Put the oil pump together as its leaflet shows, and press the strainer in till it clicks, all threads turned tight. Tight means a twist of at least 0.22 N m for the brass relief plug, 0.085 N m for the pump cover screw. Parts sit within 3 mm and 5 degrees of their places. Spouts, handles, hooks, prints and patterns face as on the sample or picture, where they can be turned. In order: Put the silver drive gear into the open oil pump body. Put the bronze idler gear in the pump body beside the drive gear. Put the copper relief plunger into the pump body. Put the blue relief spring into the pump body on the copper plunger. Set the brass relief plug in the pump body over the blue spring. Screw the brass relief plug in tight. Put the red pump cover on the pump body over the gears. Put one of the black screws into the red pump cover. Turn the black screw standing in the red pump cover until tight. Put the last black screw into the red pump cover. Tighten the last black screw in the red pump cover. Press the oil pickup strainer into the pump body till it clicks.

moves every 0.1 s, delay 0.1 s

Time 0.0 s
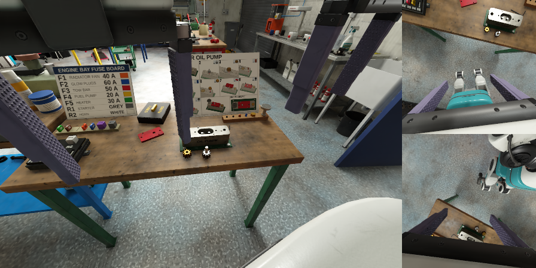C540 R550531312500600500412500453128e607485269 L474535282500600500588500547128e414481240

hold
B500500497
B500500489
B500500479
R501500500 B500500468
L501500500 B500500458
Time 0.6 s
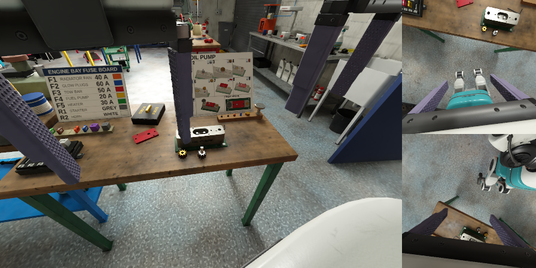C540 R554537315500600500411500453128e611491272 L479541286500600500589500547128e417488243

B500500449
B500500441
R501500499 B500500435
B500500430
B500500426
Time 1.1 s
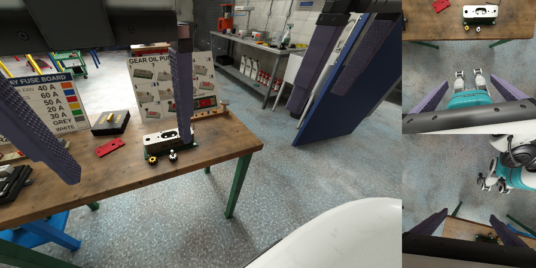C540 R557534311500600500410500455128e612488269 L480539284500600500590500545128e418485241

B500500424
B500500423
B500500424
B500500426
B500500429
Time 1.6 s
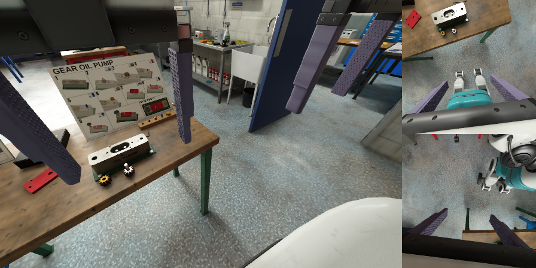C540 R557533313500600500411500455128e611487271 L480537285500600500589500545128e417483242

B500500434
B500500441
B500500449
B500500457
B500500467
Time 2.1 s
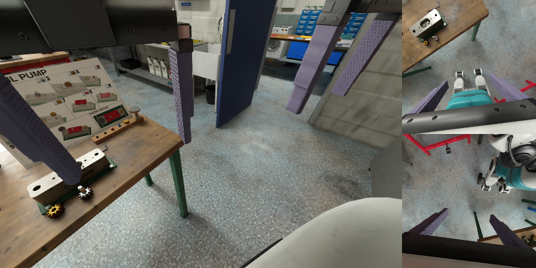C540 R556534313500600500411500454128e612488270 L480538285500600500589500546128e418484242

R499500501 B500500477
B500500487
L499500500 B503500496
R499500500 B512500501
B525500501
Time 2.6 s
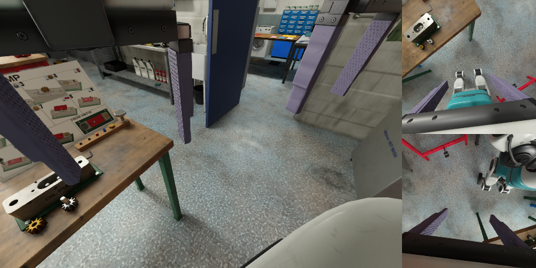C540 R551535317500600500411500454128e608489272 L475539288500600500589500546128e414485246

B539500500
B549500500
B556500500
B559500500
B558500500
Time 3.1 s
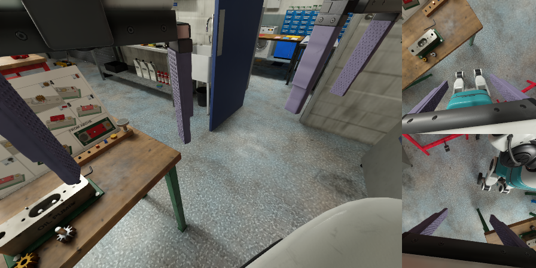C540 R552533316500600500412500453128e611487269 L476537286500600500588500547128e417483241

B553500500
B545500500
B535500501
B522500501
B508500501
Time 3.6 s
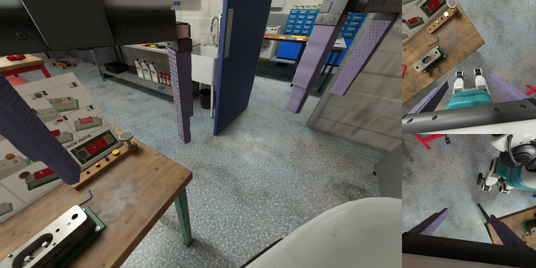C540 R552534315500600500412500453128e611487270 L477538285500600500588500547128e417484242

B500500506
B499500517
B500500530
B500500542
R499500501 L499500500 B500500552
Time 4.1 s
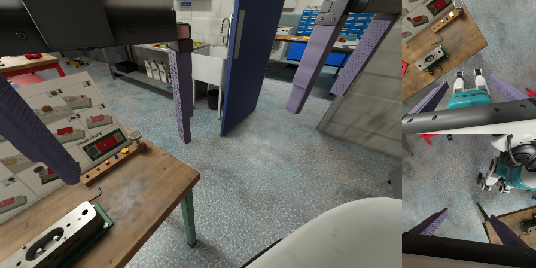C541 R549532312500600500413500450128e608485268 L474536280500600500587500550128e415482237

B501500561
R499500500 L499500500 B501500567
B500500571
B500500574
B500500574
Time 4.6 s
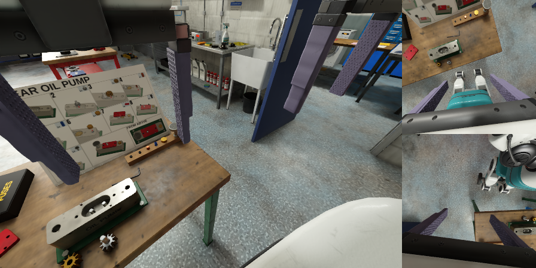C540 R548538314500600500413500450128e609491269 L473542282500600500587500550128e415488241

B500500572
L500500500 B500500567
B500500561
B500500553
B500500543
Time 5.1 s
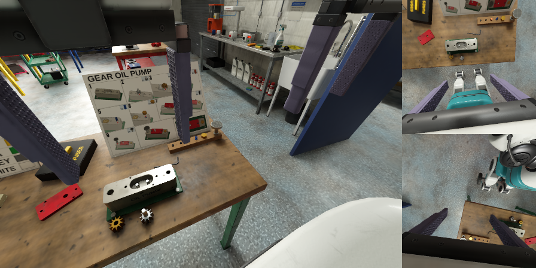C541 R551533314500600500413500451128e611487270 L476537283500600500587500549128e417483241

B500500532
R501500500 B500500520
L501500500
R501500499
hold
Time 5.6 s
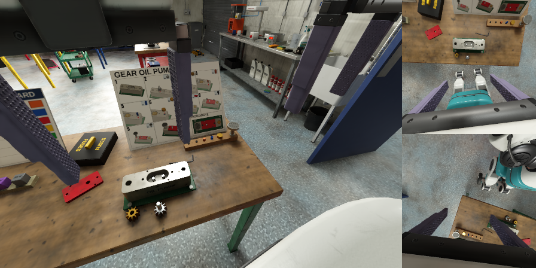C541 R555532308500600500412500453128e612486264 L479536278500600500588500547128e418483236

hold
hold
hold
R501500501500501501500
R503499503500503502500
R505499506501506504500
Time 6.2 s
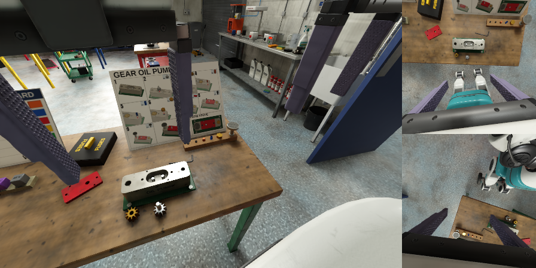C541 R555532308499600500412499453128e613486264 L479536278500600500588500547128e418483236

R507499509501510506500
R510499513500513509500e514519502
R512501516499515511500e517525505
R514503518498518512500e518529506
R514505520497520513500e517532507
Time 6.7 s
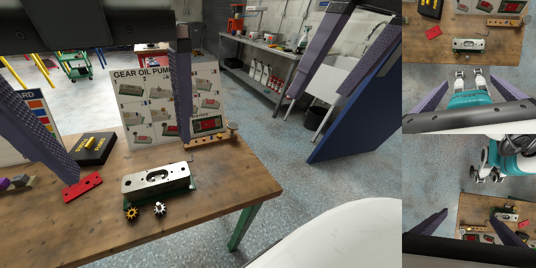C541 R560532314485599501405486472128e619495265 L479536278500600500588500547128e418483236

R513509523495521514500e515536510
R510512525493521514500e512538514
R506516527491521514500e509541518
R501520528489521514500e504543524
R494522529487520512500e498542529
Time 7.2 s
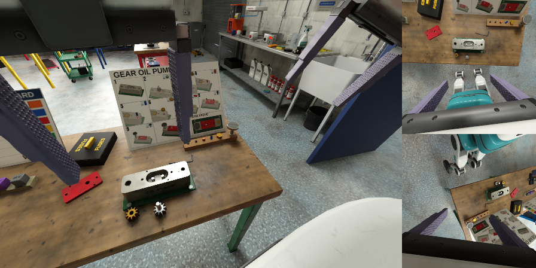C541 R566538327459591501410459514128e627516272 L479536278500600500588500547128e418483236

R485523530485518510500e491538535
R476523530484516508500
R468523529484514506500e478530540 Le500500500
R461523527484511502500e472522541 Le500500500
R455522524486508497500e466513542
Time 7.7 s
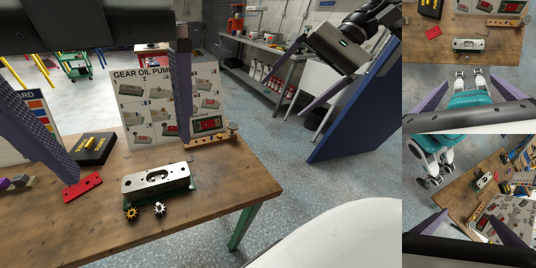C541 R556551343442581493430455555128e621537291 L479536278500600500588500547128e418483236

R451523520488505493500e462508539
R451524517491503490500e459500537
R453522514495501488500e458495532
R456518511498501486500e459490527
R460514509500502484500e459484522 Le501500500
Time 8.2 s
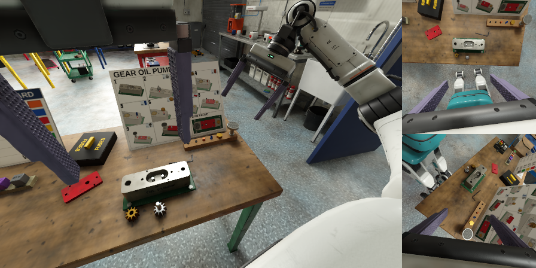C541 R530563354453586479431478569128e598540313 L479536278500600500588500547128e418482236

R465509509503502484500e460481518
R471504509505502484500e464480512
R476501509507503485500e466479509
R481499509508503487500e469481507
R485496509507503488500e473482503
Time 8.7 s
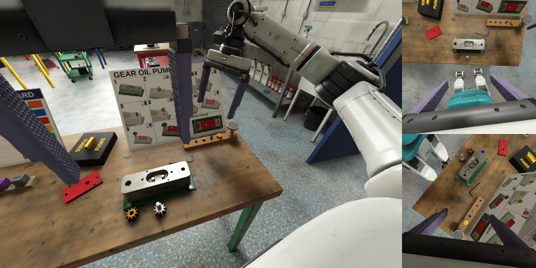C541 R511568359481597486430497571128e576529322 L479537278500600500588500547128e419483236

R489495508507503490500e477483502
R492495507507503492500e484486500
R494495505505502494500
R497496503504501496500
hold
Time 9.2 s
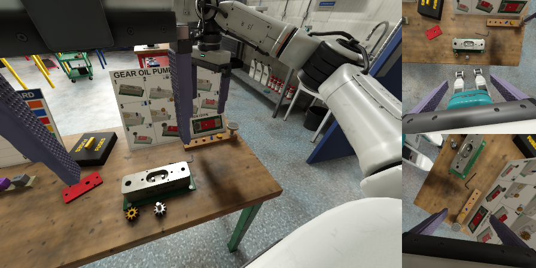C541 R505565363499600498433500575128e564521323 L479537278500600500588500547128e419482236

hold
R500500501
hold
hold
R502502500500502500460 L499505501500497500487
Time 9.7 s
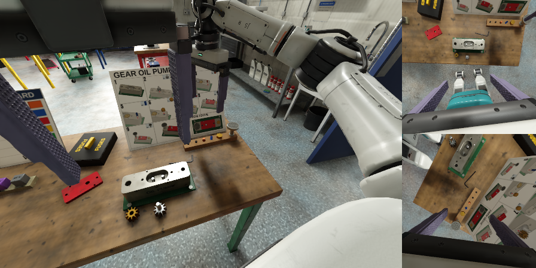C541 R505565364500600500434500575128e563521323 L479537278500600500588500547128e418483236

R506506501500504500460e507498499 L498511503500494500460
R510510503500506500460 L497519505500490500460
R513512505500508501460 L496526508500486500460
R515515505499509500460 L496531509500484500460
R515514505499510500460 L495534509500482500460
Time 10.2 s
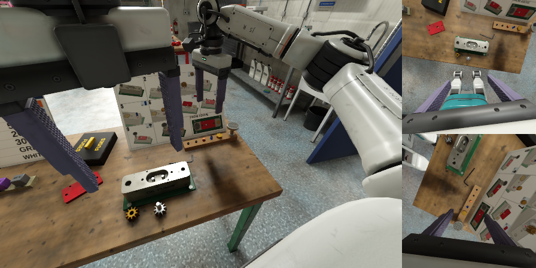C541 R509569365500600500441500581088e568522323 L478545280500600500580500560100e417484237

R511510503500508500460 L494535510500481500460
R508507502500505500460 L495535510500482500469e499506505
R504504501500502500476 L495535509500482500500e501505505
L495534509500481500500e500506506
L494534510501481500500e500507507
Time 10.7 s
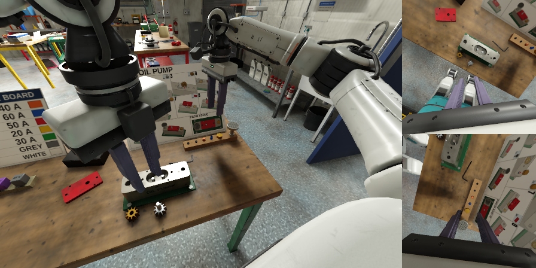C541 R514574367500600500451500587048e572524322 L475564286500600499554501584030e416488240

L494535509501482500500e501508508
L495535509500482500500e502509509
L496535508500482500500e503509509
L497532507501483500500e504508508
L498528504501485500500e504507508
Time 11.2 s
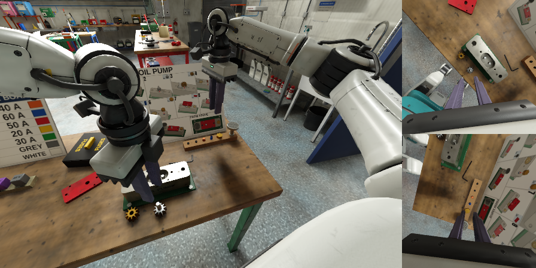C541 R514574367500600500451500587024e572524322 L472584291500600499521501598030e417493246

L498521502500489500500e503505506
L499514501500493500500
L500507500500496500500
hold
hold
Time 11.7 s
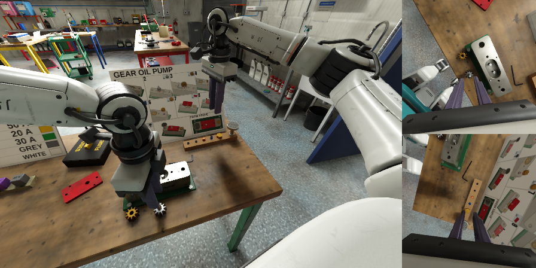C541 R514573367500600500451500587024e572524322 L472594292500600500502500600030e419496249

hold
hold
L500502500500498500500
L500506500500495500500
L499511500500491500500
L499514500500488500500
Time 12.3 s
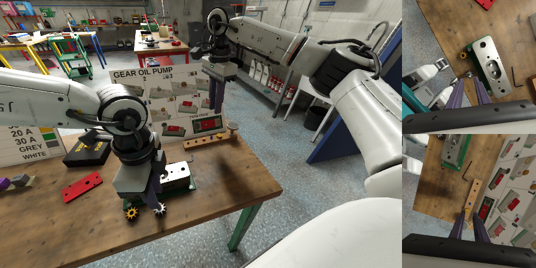C541 R514573367500600500451500587024e572524322 L472595292500600500498500600030e419496249

L500518500501491500500
L499521500500495500500
L500518500
L500512500
L500505500
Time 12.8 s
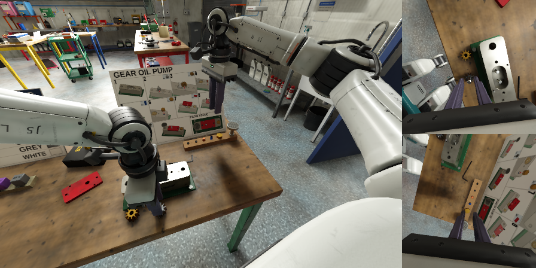C541 R514573367500600500451500587024e572524322 L471605292500600499484501599030e421499252

hold
L500500500
hold
L500500500501500500470
hold
L500500500500500500500
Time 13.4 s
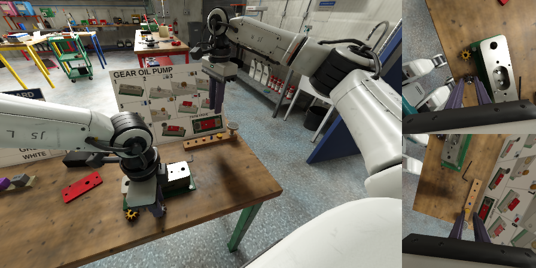C541 R514573367500600500451500587024e572524322 L471606292500600500485500599030e421500252

hold
hold
hold
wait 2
L500494500
L500488500
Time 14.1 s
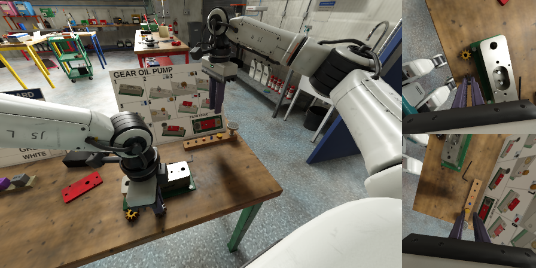C541 R514573367500600500451500587024e572524322 L471606292500600500485500599011e421500252

L500481501500496500500
L499476501500492500500
L498473504500488500500e502485491
L497473508500484500500
L495476513500482500500
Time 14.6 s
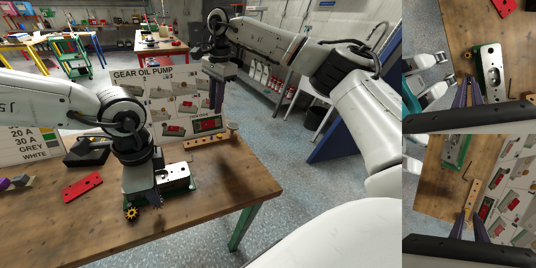C541 R514573367500600500451500587024e572524322 L471594293500600500470500595011e420494248

L493481519500482500500
L491488523500482500500
L490495526500482500500
L490499525500483500500
L491501522500486501500
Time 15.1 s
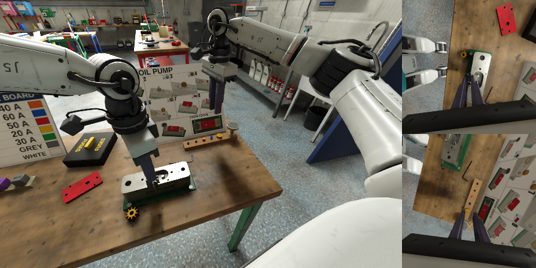C541 R514574367500600500451500587024e572524322 L466587305501600499439501579011e423493249

L493502517501491501500
L496503511501495500500
L498502505501497500500
hold
hold
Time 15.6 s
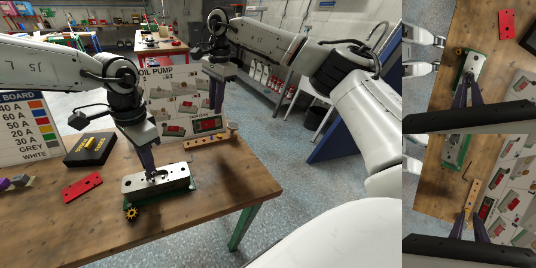C541 R514574367500600500451500587024e572524322 L464588311500600500429500570011e425497252

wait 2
L500501500
L499503501500501500500
L499505501
L499505500500501500500
L500505500
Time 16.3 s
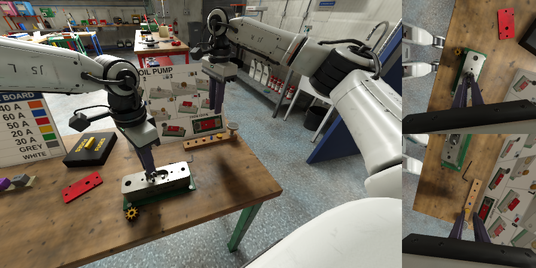C541 R514574367500600500451500587024e572524322 L463590312500600500430500571011e425497252

L500505500
L500505500
L500504500
L500504500e503500501
L500504500
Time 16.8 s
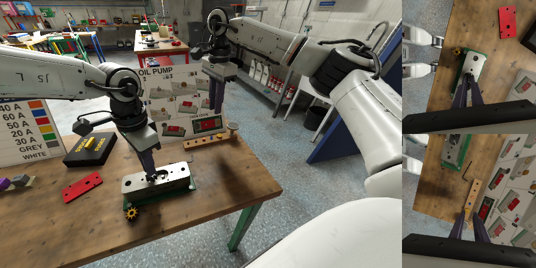C541 R514574367500600500451500587024e572524322 L463592312500600500430500571011e424498253

L500504500
L500505500
L500505500
L500504500
L500504500
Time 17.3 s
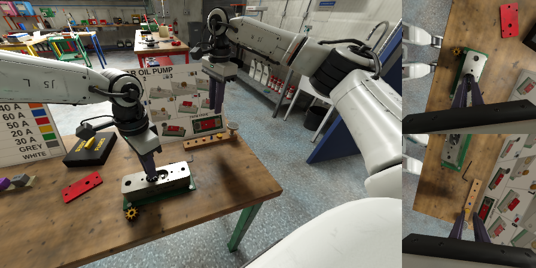C541 R514574367500600500451500587024e572524322 L463595312500600500430500572011e425499254

L500504500
hold
hold
L500501500500500500513
hold
hold
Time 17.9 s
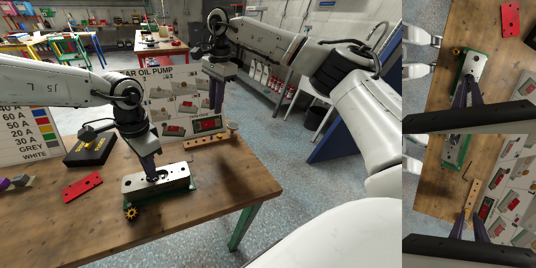C541 R514574367500600500451500587024e572524322 L463596312500600500430500571011e425500254

hold
hold
L500500500
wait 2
L498494496
L496489492500499500523
L495489490500494500500
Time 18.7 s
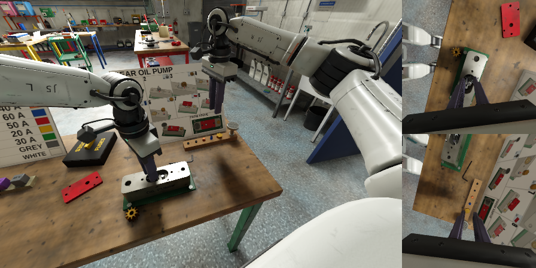C541 R514574367500600500451500587024e572524322 L463596311500600500430500572024e424499253

L494494488500488500500
L493497486500484500500
L493497485499482500500
L492498485499481500500
L493500485500481500500e499487489
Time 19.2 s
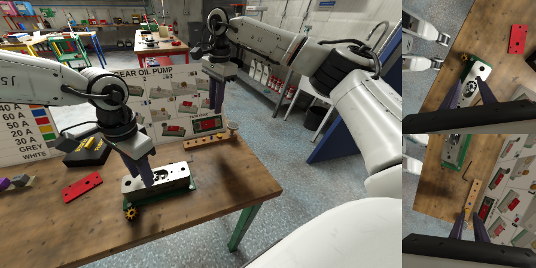C541 R514574367500600500451500587024e572524322 L459592304500600500415500553047e421493248

L493500485500482500500e500487489
L493501485500482500500e500489489
L493503486500481500500e497492491
L493505486500481500500e491498493
L493507487500482500500e489501495
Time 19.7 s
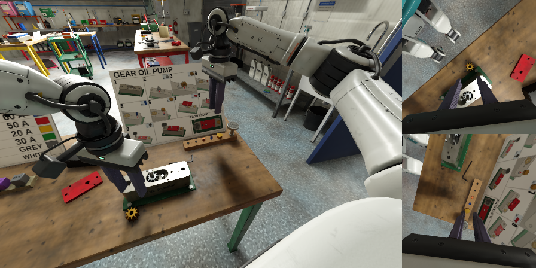C541 R514573367500600500451500587024e572524322 L455593296500600500402500519047e420486242

L494510488499482500500e490504497
L495512490499481500500e492505499
L496514492500481500500e491508501
L498514495500483500500e491510503
L499513497500485500500e493510504
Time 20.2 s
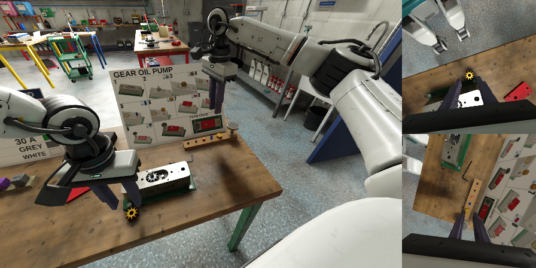C541 R514573367500600500451500587024e572524322 L452598290500600500401500483047e415489240

L499511498500490500500e497507504
L500509499500495500500
L500505500500498500500
L500502500
hold
